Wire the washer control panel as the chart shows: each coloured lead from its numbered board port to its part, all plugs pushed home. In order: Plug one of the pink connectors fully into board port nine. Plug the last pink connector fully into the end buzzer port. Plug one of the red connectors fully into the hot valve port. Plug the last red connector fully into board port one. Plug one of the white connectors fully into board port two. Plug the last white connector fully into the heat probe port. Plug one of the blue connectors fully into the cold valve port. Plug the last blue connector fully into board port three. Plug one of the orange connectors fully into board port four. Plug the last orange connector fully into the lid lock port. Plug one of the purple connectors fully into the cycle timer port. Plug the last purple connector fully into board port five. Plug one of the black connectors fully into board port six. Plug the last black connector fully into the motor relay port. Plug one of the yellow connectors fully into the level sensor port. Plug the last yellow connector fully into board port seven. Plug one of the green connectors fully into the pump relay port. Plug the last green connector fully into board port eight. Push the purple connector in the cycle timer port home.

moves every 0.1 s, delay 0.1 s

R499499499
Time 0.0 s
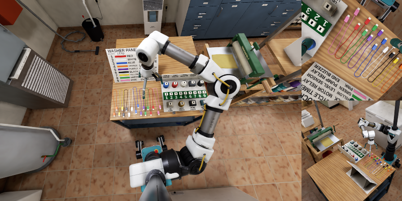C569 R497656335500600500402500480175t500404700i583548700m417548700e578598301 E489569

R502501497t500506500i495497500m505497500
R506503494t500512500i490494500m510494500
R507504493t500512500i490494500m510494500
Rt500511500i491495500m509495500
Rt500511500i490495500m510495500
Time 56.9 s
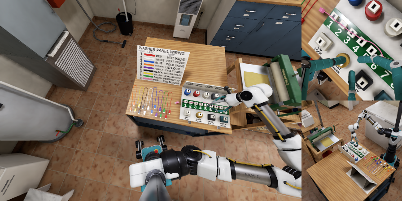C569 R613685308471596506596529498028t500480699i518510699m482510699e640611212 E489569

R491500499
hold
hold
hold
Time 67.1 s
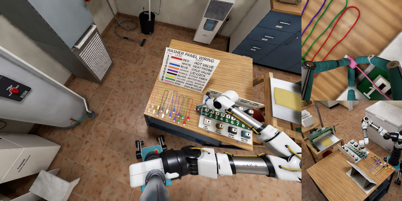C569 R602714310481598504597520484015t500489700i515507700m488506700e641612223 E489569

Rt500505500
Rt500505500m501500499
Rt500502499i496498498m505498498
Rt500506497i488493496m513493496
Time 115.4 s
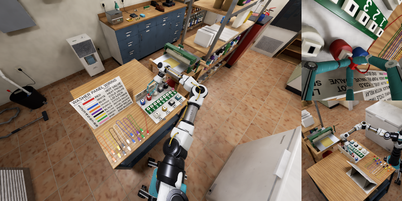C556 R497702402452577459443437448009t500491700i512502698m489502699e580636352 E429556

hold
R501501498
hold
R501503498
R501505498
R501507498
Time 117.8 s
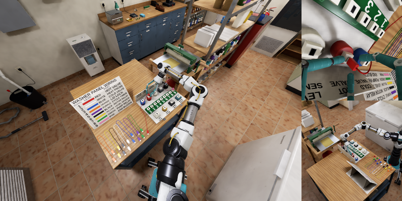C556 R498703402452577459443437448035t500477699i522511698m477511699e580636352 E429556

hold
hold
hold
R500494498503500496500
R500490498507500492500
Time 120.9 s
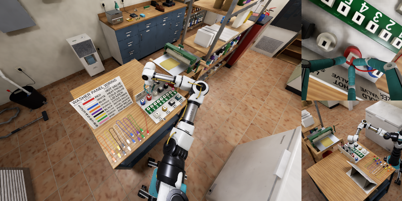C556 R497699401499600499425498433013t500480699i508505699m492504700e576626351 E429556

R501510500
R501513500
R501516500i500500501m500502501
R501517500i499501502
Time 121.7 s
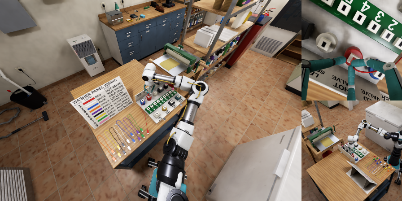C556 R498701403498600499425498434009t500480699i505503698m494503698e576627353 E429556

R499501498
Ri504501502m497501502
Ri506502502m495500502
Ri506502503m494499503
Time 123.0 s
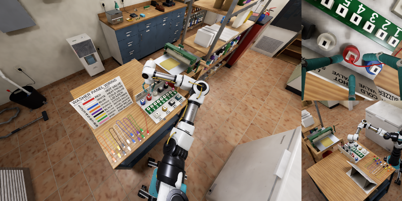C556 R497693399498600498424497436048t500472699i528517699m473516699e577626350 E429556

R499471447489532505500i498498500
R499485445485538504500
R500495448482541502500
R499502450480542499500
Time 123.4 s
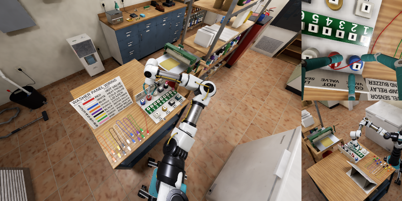C556 R497684383491599489407488465044t500472699i525514699m475514699e582620346 E429556

R499504452479541495500
R498505452478540492500
R498505453478539488500
R497505454478538485500
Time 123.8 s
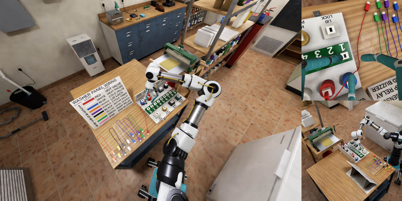C556 R496685367487595472401490512044t500472699i525514699m475514699e585615341 E429556

R497505455478537482500
R497506455479535479500
R497506455480533476500
R496506455481532473500
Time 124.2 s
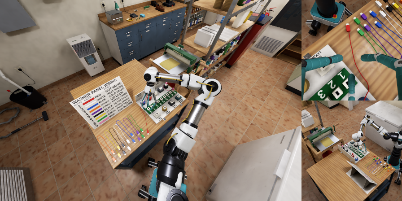C556 R495687352491589454414517549044t500472699i525514699m475514699e582610340 E429556

R496505455483531470500e477495511
R496505456485529468500e475499514
R496508456487527466500e475506517
R496515456489525465500e474512520
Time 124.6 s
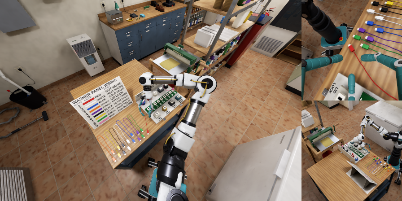C556 R494689337501580440446551567044t500472699i525514699m475514699e575607342 E429556

R496525458491521468500e474515521
R497538465494515476500
R498547472496509485500
R499552479
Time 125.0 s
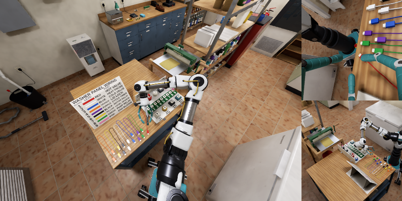C556 R494697325513572432481569569044t500472699i525514699m475514699e568610348 E429556

R500550484499502497500
R500544488
R501534491
R500520494
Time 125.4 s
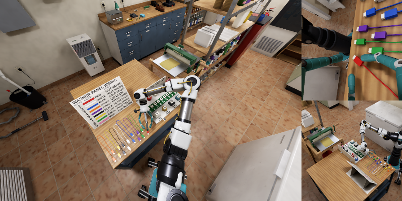C556 R494712319515570430486571569044t500472699i525514699m475514699e563617353 E429556

hold
hold
hold
hold
R501501497t500505500i496498500m504498500
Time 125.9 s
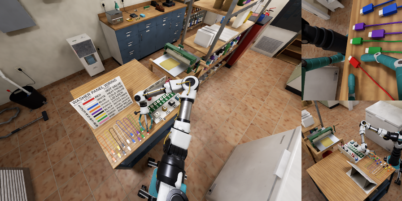C556 R494716319514570430486571569044t500472699i525514699m475514699e563619354 E429556

R502504495
R502508493501501500500t500505500m504498500
R503510492t500505500i496498500m504498500
R502511494t500505500m504498500
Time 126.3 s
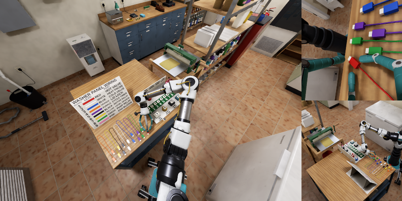C556 R494718318514571431486571569034t500477699i521512699m479512699e563619354 E429556

R502510496t500505500i497498500m504498500
R501508498t500505500i497498500m504498500
Rt500505500i497498500m504498500
R501503498t500505500i497500501m504500501
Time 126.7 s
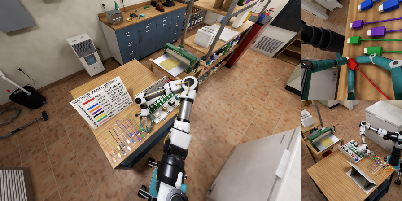C556 R495721317514571431487571570022t500484699i517507699m484507699e562620355 E429556

Rt500505500i496501501m504500501
Rt500505500i496501501m504500501
Rt500505500i496501501m500503501
R501500498t500505500i500504501
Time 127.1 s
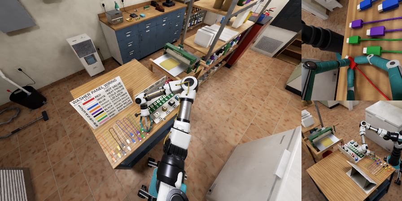C556 R494721317513571431487571570012t500491700i514504699m487504699e562621355 E429556

Rt500503499i495501499m506500499
Rt500508496i488496496m514495495
R501501499500500500500t500513494i481492493m521491492
Rt500513494i480492492
R501500499
Rt500511496i480492492m520492492
Rt500510497
Rt500509497
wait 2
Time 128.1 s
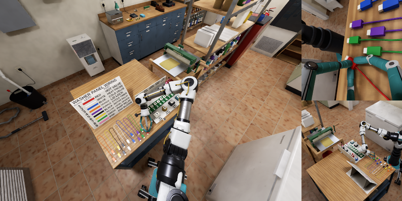C556 R494721317513571430487571569007t500495697i512504699m489503699e562621355 E429556

R501490499
R501477500500499502500i479493491m521492491
R502458505500495509500
R502441512499490518500
R503429520500485527500
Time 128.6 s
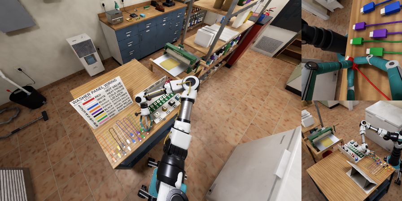C556 R495716317513571431484571569006t500496697i512504699m489504699e564618353 E429556

R504422525500481534500t500507498i479493492m522493491
R505418528502478537500
R505417529503476539500e538502480
R505418530506475538500
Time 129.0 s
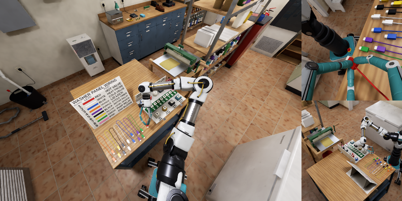C556 R494693325501573432450559563006t500496697i512504699m489504699e576611345 E429556

R505421529508475538500i478494492
R505429529510474537500
R505438528511473537500t500506498m522494492
R505452528513472536500
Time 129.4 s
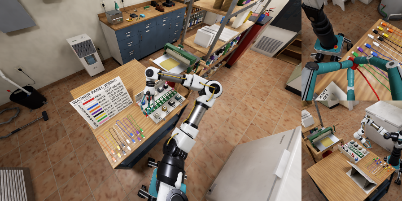C556 R494669335487576437416526548006t500496697i512505699m489504699e586615340 E429556

R505464527516472535500i479494491
R505478526518472533500i478494491m523494491
R506489525520472532500
R505500525521471530500
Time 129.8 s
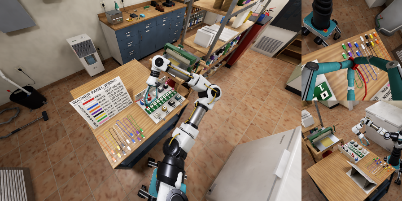C556 R495656345475578443403484521006t500496697i512505699m489504699e590624342 E429556

R505508525523471529500i478495491m522494491
R505517525524470527500t500505499
R505526526525471526500m523495491
R505540526524473522500
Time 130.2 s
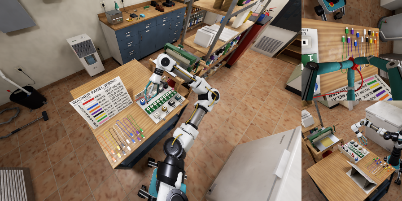C556 R496658354465581452413453483006t500497697i512505699m489504699e593633342 E429556

R505554526521476518500
R503565523516483512500
R503571519510489507500t500504498
R502572515
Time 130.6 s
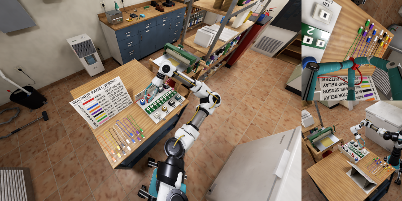C556 R496673363459582461434443450006t500497698i512506699m489505699e598639340 E429556

R502570513i477495491
R502561510t500503499
R501548508
R501529504m524495490
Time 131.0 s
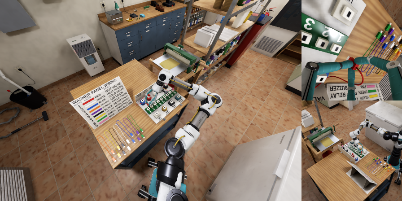C556 R496696368458583462438444445006t500497697i512506699m489505699e600641339 E429556

R501514501
hold
hold
hold
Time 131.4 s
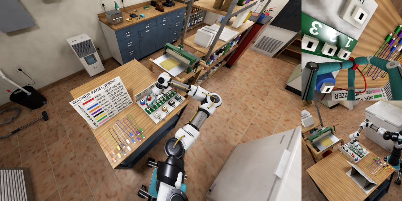C556 R497704369459583462438444445007t500497698i512506699m489505699e599641339 E429556

R501504500500500503500
R502508502499500505500
R502510502499500506500i476495491
R501508500
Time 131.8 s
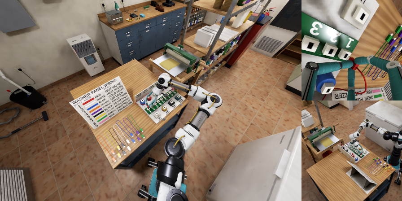C556 R497705370457582462439443445007t500497698i512506699m489505699e600642338 E429556

R500505498499500503500
R499503498
R500503498499500501500
R500503499499500501500
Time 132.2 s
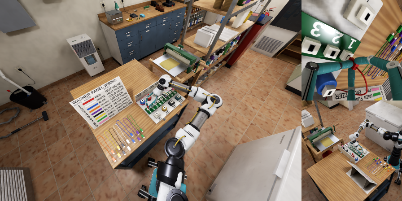C556 R496707370454579461442439446007t500497697i512506699m489505699e601643338 E429556

R501502499499500501500
hold
hold
R500500498
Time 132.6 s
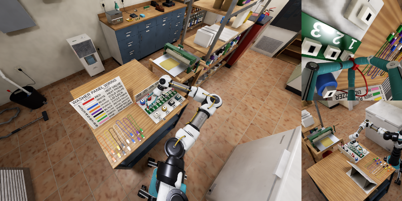C556 R496708370453579460442438447006t500497697i512506699m489506699e601643338 E429556

hold
hold
Rt500491503i485496495m515497495
Rt500489504
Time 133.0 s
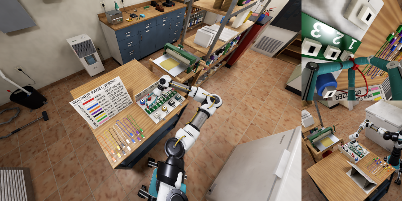C556 R496708370453578460442438447006t500497697i512506699m489506699e601643338 E429556

Rt500489504
Rt500499501i485497495
Rt500504499
Rt500506498i491498497m510498497
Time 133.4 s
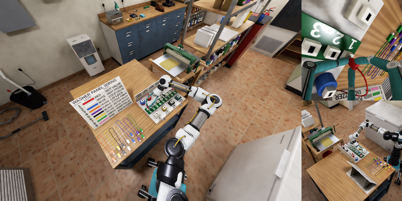C556 R496708370453578460442438447014t500486701i512506699m489506699e601643338 E429556

hold
hold
hold
R499500497
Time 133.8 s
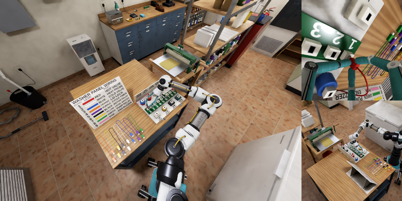C556 R496708370453578460442438447011t500492699i513507699m489506699e601643338 E429556

R498500497
hold
R499500497
hold
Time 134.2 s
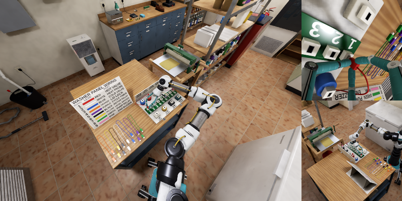C556 R496708370453578460442438447011t500492699i513507699m489506699e600643338 E429556

hold
hold
hold
Ri476487490m522487490
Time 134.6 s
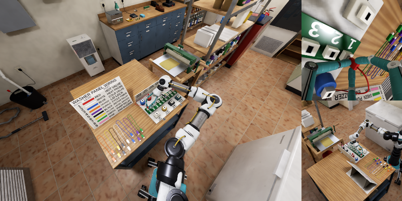C556 R496708369453578460442438447011t500492699i513507699m489506699e601643338 E429556

Rm523486489
Ri477489490m523488490
Rt500503499i478494492m523494491
Rt500505498
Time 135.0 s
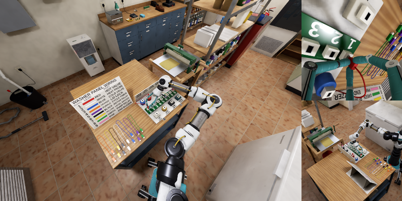C556 R496708369452578460442438447009t500490700i512502698m489501698e600643338 E429556

Rt500507497
hold
hold
hold
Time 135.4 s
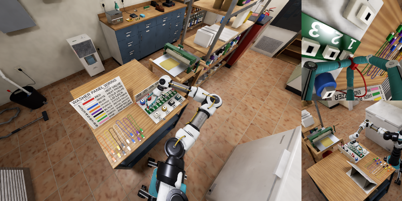C556 R496708369453578460442438447008t500492699i512503698m489502698e600643338 E429556

hold
R500501499
R500503499
R500504499
R500506498
R500506498
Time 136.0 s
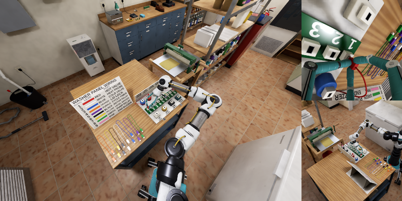C556 R496709370452578460442438447008t500493698i512503698m489503698e600643339 E429556

hold
hold
hold
hold
R500501498
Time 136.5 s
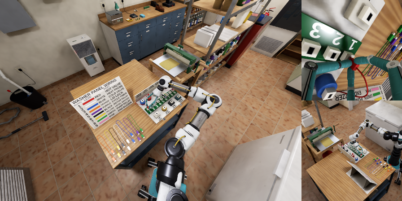C556 R496709370452578460443438447008t500494698i512505698m489504698e600643339 E429556

R500499498
R500498498
hold
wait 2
Rt500487500i510506500m488507500
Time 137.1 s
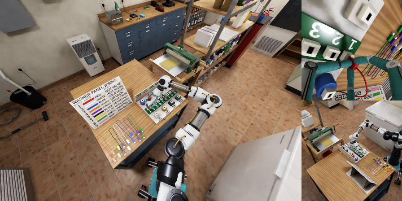C556 R496709370453578460442438447008t500494698i512504698m489503698e601643338 E429556

Rt500489498i514508500m487507499
Rt500489498i513508499m488507498
Rt500495500i505504500m494504500
Rt500498503i496499501m502501502
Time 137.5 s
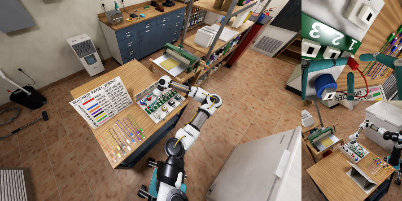C556 R496709369453578460442438447034t500482696i525512698m477510697e601643338 E429556

Ri493498502m505499503
hold
Ri496499501m503499501
Rm502500500
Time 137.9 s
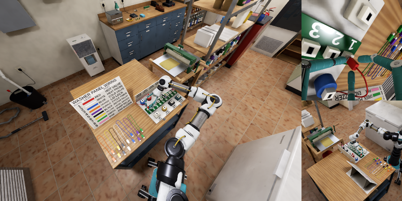C556 R496709369453579460442438447028t500480699i519510699m481510699e601643338 E429556

Ri499500500
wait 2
R500495499503500496500
R500490498507500492500
R499487497511500487500
R498486496514500483500
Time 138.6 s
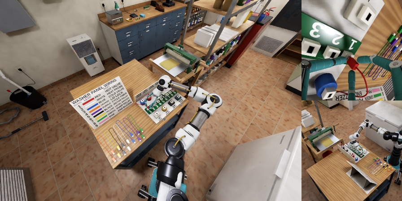C556 R496708369455581462440441445027t500480699i517510700m483510699e600642338 E429556

R496486494519500475500e481487514
R493485492524501470500e470488522
R491487492525501470500
R492489493523501475500
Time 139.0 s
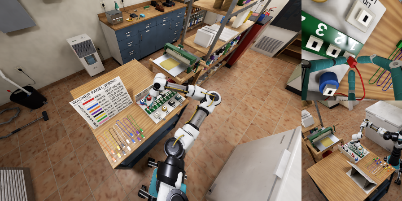C556 R497705369476595478430468437027t500480699i517510700m483510699e596637341 E429556

R495492496515501484500
hold
hold
hold
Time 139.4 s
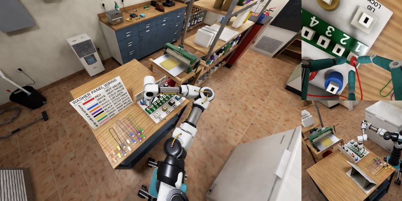C556 R497703369498600498425497434027t500480699i517510700m483510699e588636348 E429556

hold
Ri496498501m504498501
hold
Ri495497500m504497500
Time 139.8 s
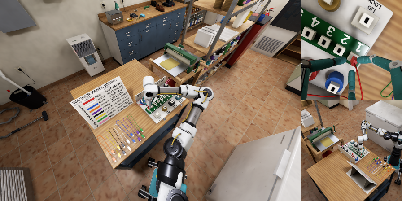C556 R497703369499600499425498434024t500480699i515509700m484509700e587636348 E429556

Ri494496499m506496499
Ri494497499m506496499
hold
Ri498499500m502499500
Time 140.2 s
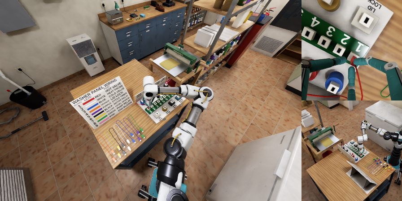C556 R497703369499600499425498434014t500480699i509505699m491505699e587636348 E429556

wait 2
R501500497
R501501496
R501503496
R501505498
